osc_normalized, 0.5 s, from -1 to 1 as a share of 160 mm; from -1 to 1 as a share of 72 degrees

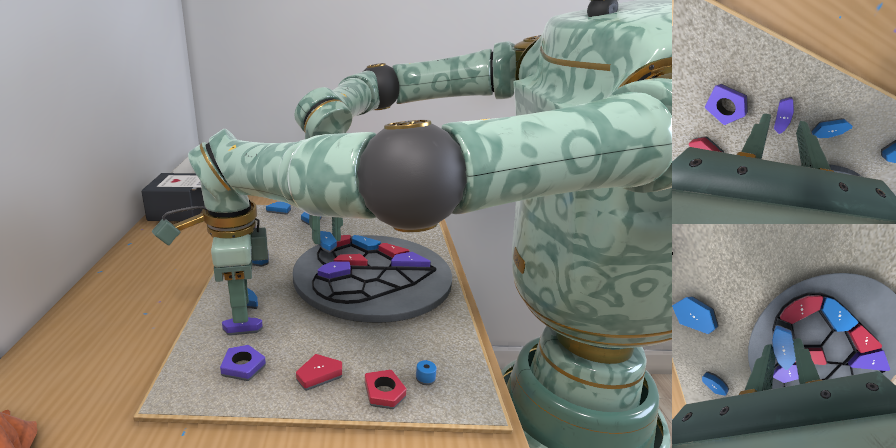R 487 -35 72, -1 0 -100, -94 -35 1, 26. L 597 163 53, -1 0 -100, 19 -98 0, 36. Base. Camera 427 756 454, 5 -91 -41, -100 -5 -1

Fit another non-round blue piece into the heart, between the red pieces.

[-0.003, 0.002, -0.055, -0.002, -0.006, 0.000, 0.98, -0.001, -0.008, -0.048, 0.000, 0.001, -0.007, 0.34, 0.000, 0.000, 0.000]
